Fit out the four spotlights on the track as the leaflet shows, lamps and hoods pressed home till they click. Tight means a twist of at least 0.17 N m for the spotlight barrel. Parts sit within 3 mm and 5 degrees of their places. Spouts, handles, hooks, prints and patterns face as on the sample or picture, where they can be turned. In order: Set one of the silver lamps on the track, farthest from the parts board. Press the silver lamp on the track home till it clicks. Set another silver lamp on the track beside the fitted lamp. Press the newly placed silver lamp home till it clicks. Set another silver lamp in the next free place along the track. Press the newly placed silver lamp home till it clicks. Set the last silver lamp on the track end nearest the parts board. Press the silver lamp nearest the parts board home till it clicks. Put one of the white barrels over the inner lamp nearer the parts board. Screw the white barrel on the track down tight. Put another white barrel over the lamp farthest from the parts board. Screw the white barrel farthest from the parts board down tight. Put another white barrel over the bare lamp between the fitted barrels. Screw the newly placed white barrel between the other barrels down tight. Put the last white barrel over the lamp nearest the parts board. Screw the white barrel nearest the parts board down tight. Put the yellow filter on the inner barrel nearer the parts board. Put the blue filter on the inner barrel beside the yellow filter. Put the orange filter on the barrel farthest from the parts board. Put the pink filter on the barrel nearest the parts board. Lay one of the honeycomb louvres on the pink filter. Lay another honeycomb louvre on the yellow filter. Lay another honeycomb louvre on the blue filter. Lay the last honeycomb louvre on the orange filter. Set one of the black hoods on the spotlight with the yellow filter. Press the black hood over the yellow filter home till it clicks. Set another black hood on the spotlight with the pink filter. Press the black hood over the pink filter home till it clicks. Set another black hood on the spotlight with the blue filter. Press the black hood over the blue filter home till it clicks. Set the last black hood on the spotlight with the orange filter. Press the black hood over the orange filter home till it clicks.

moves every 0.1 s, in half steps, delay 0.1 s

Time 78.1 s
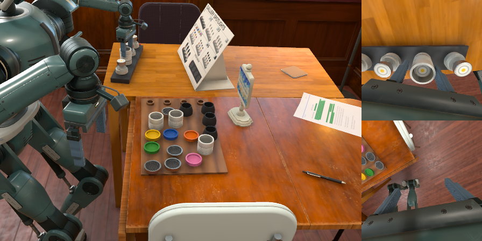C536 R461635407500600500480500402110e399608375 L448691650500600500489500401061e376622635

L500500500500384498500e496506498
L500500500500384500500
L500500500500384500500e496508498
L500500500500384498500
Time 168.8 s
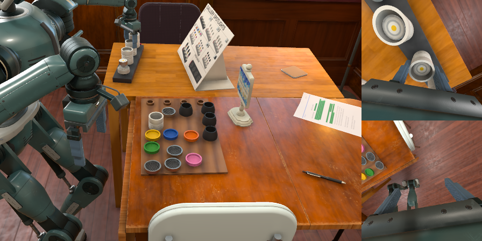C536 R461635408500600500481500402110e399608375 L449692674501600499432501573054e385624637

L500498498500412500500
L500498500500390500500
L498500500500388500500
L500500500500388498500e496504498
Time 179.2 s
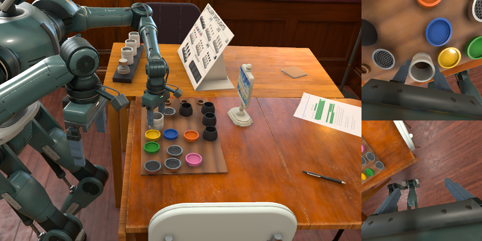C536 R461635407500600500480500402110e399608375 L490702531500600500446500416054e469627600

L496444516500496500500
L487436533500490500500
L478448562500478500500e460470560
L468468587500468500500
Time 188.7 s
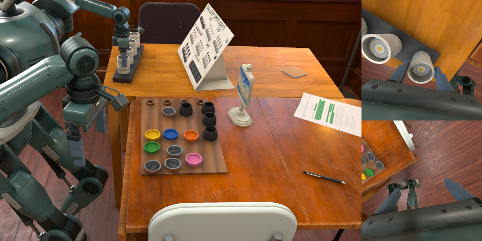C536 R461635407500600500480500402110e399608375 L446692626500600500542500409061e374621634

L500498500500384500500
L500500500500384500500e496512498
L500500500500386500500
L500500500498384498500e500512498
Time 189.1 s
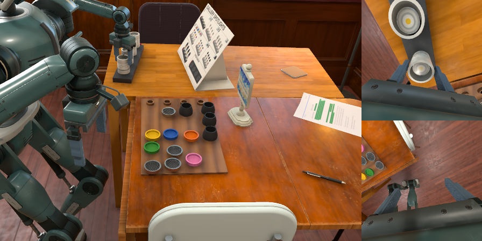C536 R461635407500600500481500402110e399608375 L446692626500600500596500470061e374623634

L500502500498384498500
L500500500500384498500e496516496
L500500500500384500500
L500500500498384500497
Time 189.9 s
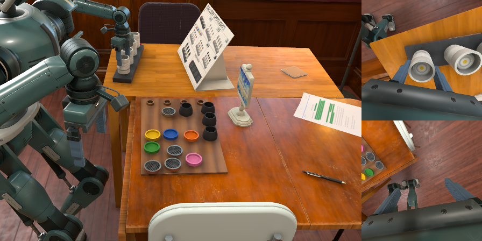C536 R461635407500600500481500402110e399608375 L447692626500600500545500589055e373627633

L500502502502606500500e504488502
L500502502502616500500
L500502502502618500500e498494500
L502502502502618500500
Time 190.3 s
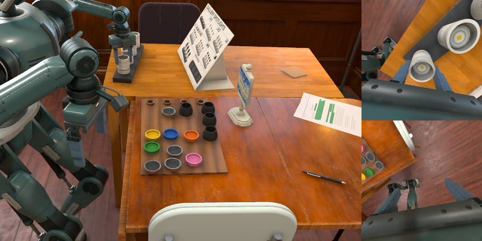C536 R461635407500600500481500402110e399608375 L446692626500600500595500532054e373624634

L502500504502618500500e504490502
L502500504500616500500
L504500504500616500500e504494502
L504500504502618498500
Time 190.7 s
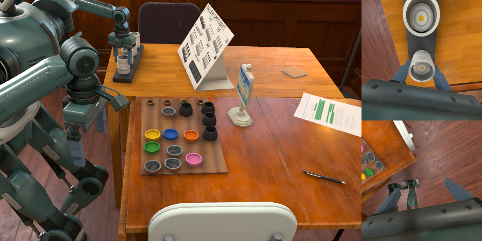C536 R460635407500600500481500402110e399608375 L446692626499600499588500452054e374622634

L504500502502618498500e502496500
L504500502502618500500
L504500502500618500500e504492502
L506500501500618500500
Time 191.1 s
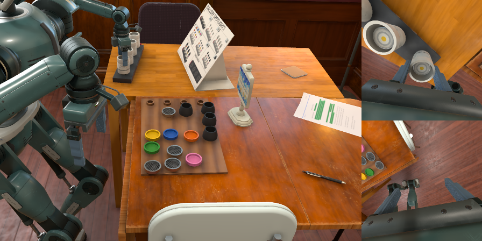C536 R461635407500600500481500402110e399608375 L446692626500600499523500403054e374620634

L506500499502616498500e506496501
L506500499502618498500
L504500500500618500500e504492502
L504500500502618500500
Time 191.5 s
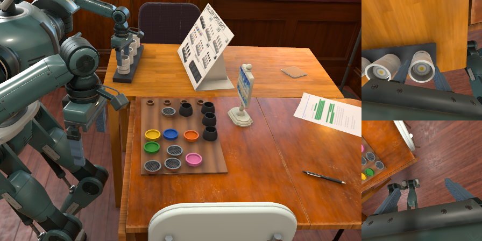C536 R460635407500600500481500402110e399608375 L446692627500600499443499418054e374618634

L504500500502616500500e504496502
L504500500500618498500
L504500500500618498500e502496500
L504500500502618500500
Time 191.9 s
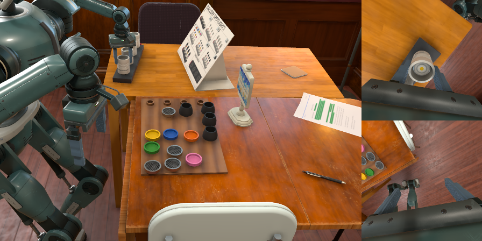C536 R460635407500600500480500402110e399608375 L446692627500600499401500486054e375617634

L504500500502618500500e504496502
L504500500500618498500
L504498498500616498500e502494500
L504498500502618500500e498500500
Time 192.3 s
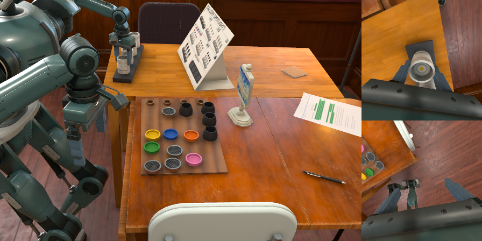C536 R461635407500600500481500402110e399608375 L446692627500600500423500564054e375616635

L504498500500618500500
L502498500500610500500
L502498500500570498500
hold
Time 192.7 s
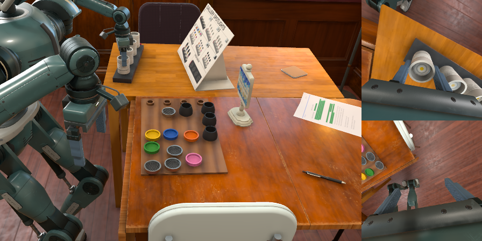C536 R461635407500600500480500402110e399608375 L446692627500600499484500599054e376614634

hold
L502498500500500500500
L502498500500492500507
L502498500500454500500e496508500
L500500498500412500500
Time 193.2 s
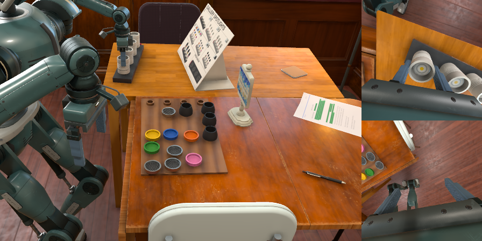C536 R461635407500600500481500402110e399608375 L447692627500600500481500598061e376615635

L500502500500390500500e496508500
L500502500500384500500
L500500500500384500500e500508500
L500500500498384500500
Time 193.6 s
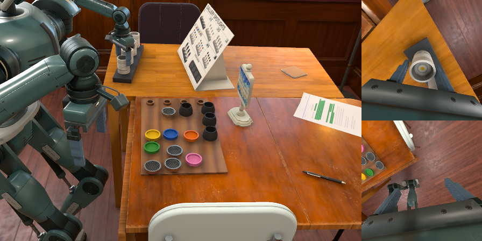C536 R461635407500600500480500402110e399608375 L447692626500600500417500556061e375616635

L500500500498384498500e496508498
L500500500500384500500
L500500500500384500500e500508500
L500500500500384500500
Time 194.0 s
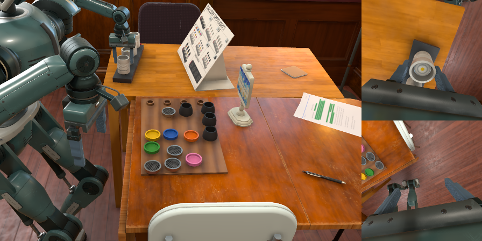C536 R461635407500600500480500402110e399608375 L447692626500600500403500477061e375617634

L498500500498384500500e494512499
L500500500498386500500
L500498500500384500500e500510500
L500498500500384500500
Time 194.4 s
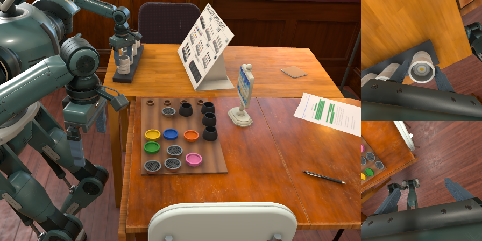C536 R461635407500600500481500402110e399608375 L447692626500600500452500412061e375619634

L500500500500384498500e496510500
L500502500498384500500
L500500500498384500500e496510498
L500500500500384500500
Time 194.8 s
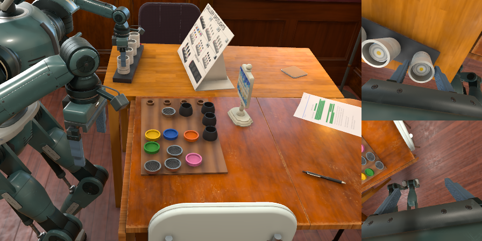C536 R461635407500600500481500402110e399608375 L446692626500600499532500405061e374621634

L500500500500384500500e494512499
L500500500500386498500
L500500500500384498500
L500500500498384500500e496510498
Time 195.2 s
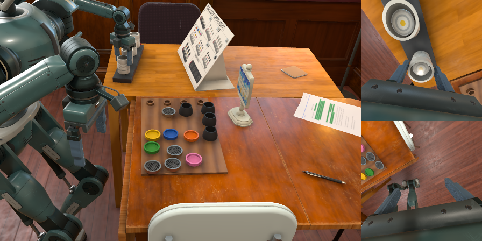C536 R461635407500600500480500402110e399608375 L446692626500600500592500460061e373622634

L502500500498384500500
L502500500500386500500e498512500
L500500500500384500500
L500498500500384498497e496516496
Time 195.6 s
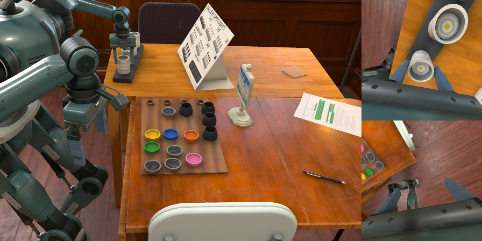C536 R461636407500600500480500402110e399608375 L447692626500600500591500541061e374625634

L500498500500384498500
L500502500498398500500
L500502500498476500497e500504500
L500500500500560500500
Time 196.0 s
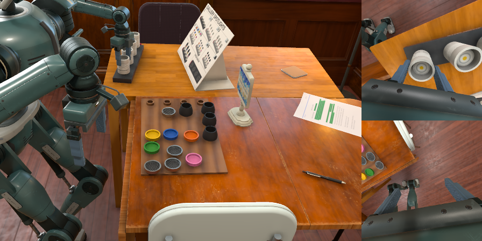C536 R461635407500600500481500402110e399608375 L447692626500600499540501591055e373626634

L498500502502606500497e498494500
L500500502502616500500
L500500504502618500500e504488502
L502500504502618500500
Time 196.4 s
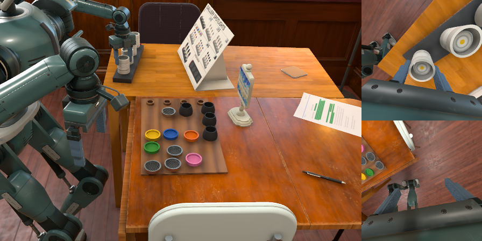C536 R461635407500600500480500402110e399608375 L446692626500600499591501542055e373624634

L502500504502618500500e500490502
L502500504502618498500
L504498504502620498500e502492500
L504498504502618500500e504492502
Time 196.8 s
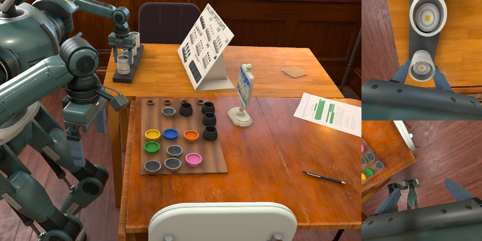C536 R461635407500600500481500402110e399608375 L446692626500600499592500461055e374622634

L504498504502618500500
L504498502502618498500e502494502
L504500502502618498500
L506500501500618500500e502498504
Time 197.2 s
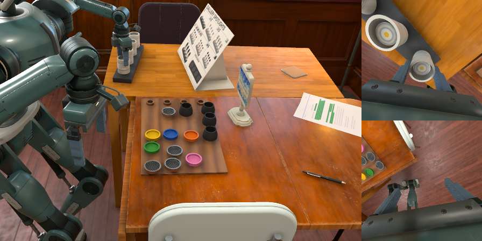C536 R461635407500600500480500402110e399608375 L446692626500600500533500406054e374620634

L504498500500618500500
L504498500502618500500e504494502
L502498500502618500500
L502500500500618500500e504494502
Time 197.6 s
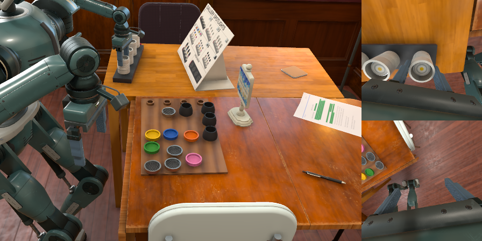C536 R461635407500600500480500402110e399608375 L446692626500600500452500412054e375618634

L502500500500616500500
L502500500500616498500e502494500
L502498502502616498500e498496498
L502498502502614500500
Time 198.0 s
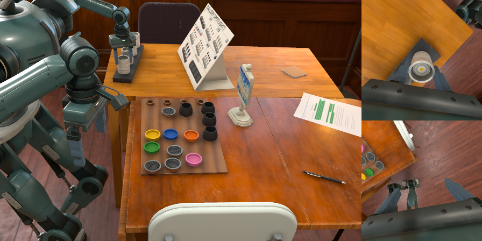C536 R460635407500600500481500402110e399608375 L446692626500600499403500477054e375617634

L502498502502616500500e500498500
L502498502500616498500
L504500502500616498500e498496500
L504500502502616500500
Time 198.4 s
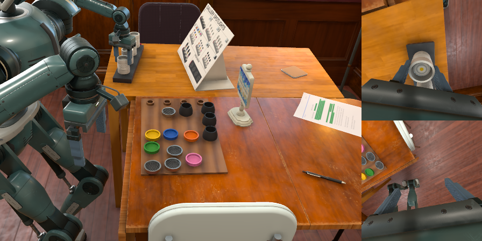C536 R460635407500600500480500402110e399608375 L446692626500600499417500556054e375616634

L504500502502616498500e500498500
L504498500500610498500
L504498500500570498500
L504498500500528500500
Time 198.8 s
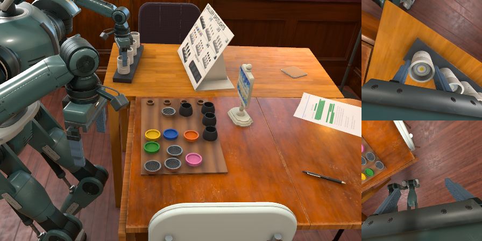C536 R461635408500600500480500402110e399608375 L446692627500600499481501598054e376615635

hold
hold
L504498500500454498507e500504500
L504498500500408498500
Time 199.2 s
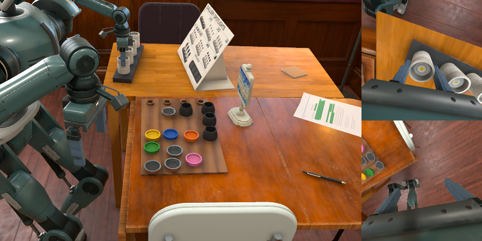C536 R461635407500600500481500402110e399608375 L446692627499600500484500599054e376615635

L502498500500386498500e496508498
L498502500500386500500
L500500500500386500500e498510500
L500500500500388500500
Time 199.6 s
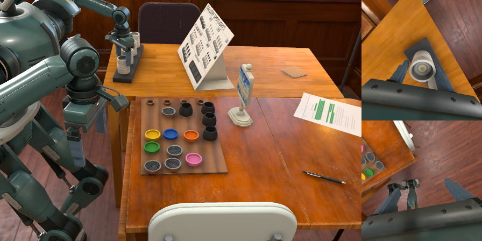C536 R461635407500600500480500402110e399608375 L446692626500600500418500558061e375616635

L500500500500388500500e500506500
L500500500498386500500
L500498500498386498500e498508498
L500500500500388500500e498510500
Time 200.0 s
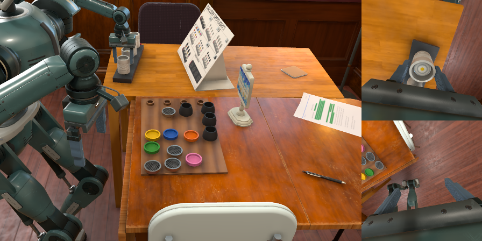C536 R461635407500600500480500402110e399608375 L447692626500600499402500480061e375617634

L500502500500388500500
L500500500500388500500e500508500
L500500500500386500500
L500500500498388498500e496512498
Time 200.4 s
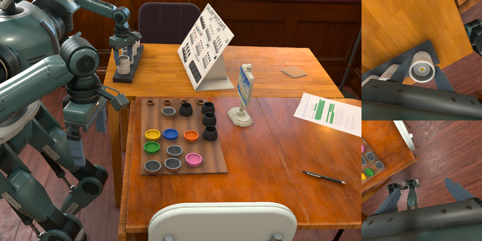C536 R461635407500600500481500402110e399608375 L447692626500600500447500415061e375619634

L500500500498386498500
L500500500498386500497e498510498
L500498500500386500500
L500500500500402500497e498506502
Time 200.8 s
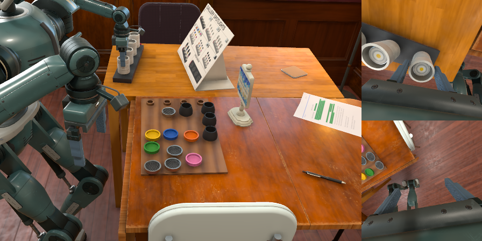C536 R461635407500600500480500402110e399608375 L447692626500600500525499403058e374620634

L500500500500476500500
L500500498500560500497e500500502
L502500498500604500500
L500500498500612500500e500494500
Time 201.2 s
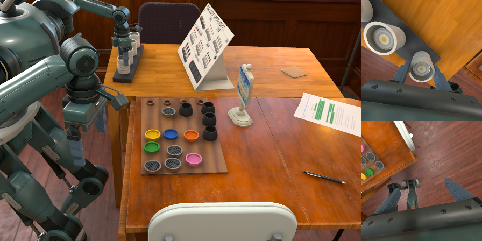C536 R461635408500600500481500402110e399608375 L446692627500600500525500403055e374620634

L500500500500610500500
L500500500502612500500e500496500
L500500500502612500500
L502500500502612500500e506492501
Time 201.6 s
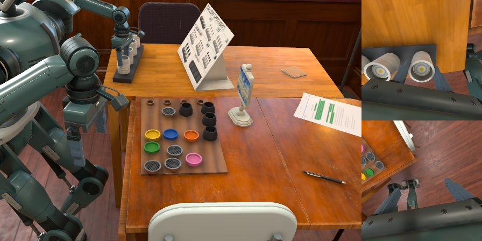C536 R461635407500600500480500402110e399608375 L446692626500600500448500414054e374619634

L502500500502612500500e506492501
L502500502502612500500e500498500
L502500502502612500500
L502500502502612500500e500498500
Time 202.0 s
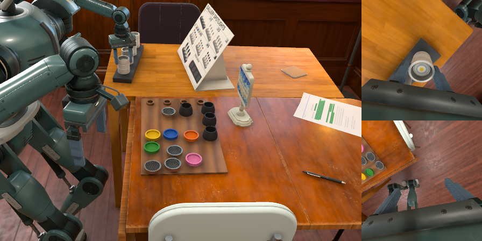C536 R460636407500600500481500402110e399609375 L446692626500600499402500478054e375617634

L502500502502612500500
L502498502502612500500
L504498502502612500500e502494502
L504498502500612498500
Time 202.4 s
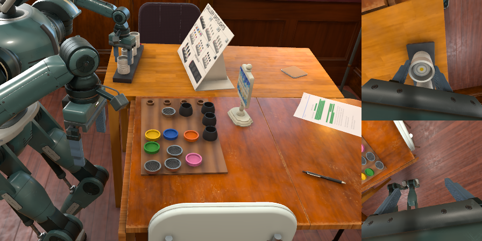C536 R461635407500600500481500402110e399609375 L446692626499600500416500555054e375616634

L504498502500612498500e500496500
L504500500502604500500
L504498500502568500500
hold
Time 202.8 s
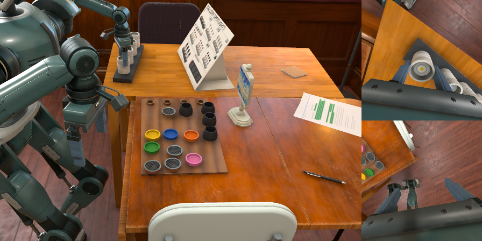C536 R461635407500600500480500402110e399608375 L446692627500600500477500597054e376614635

hold
hold
L500500498500500500490
L500500498500500500490
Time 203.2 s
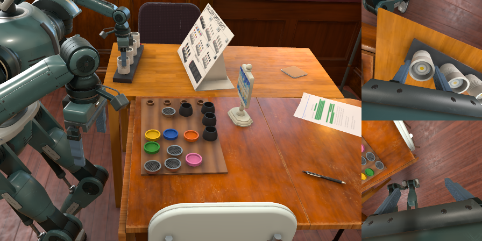C536 R461635408500600500480500402110e399608375 L447692627500600500482500598054e376614635

L500500498500500500490
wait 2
L500504498500502500500
L500506498500504500500
L500506498500508500500
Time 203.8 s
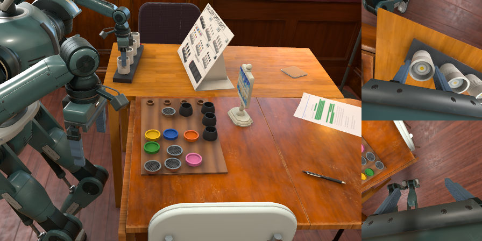C536 R460635407500600500481500402110e399608375 L447692627500600500483500599053e376614635

hold
hold
L500506498500504500500
L500506498500506500500e498510500
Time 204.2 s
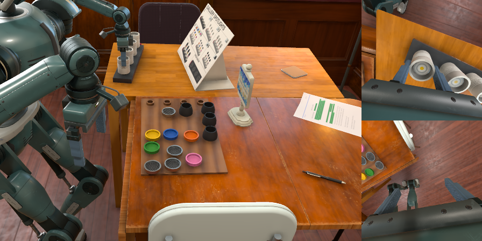C536 R460635407500600500481500402110e399608375 L447692627500600500486500599053e376614635

L500506498500506500500e498506500
L500506498500506500500
hold
hold
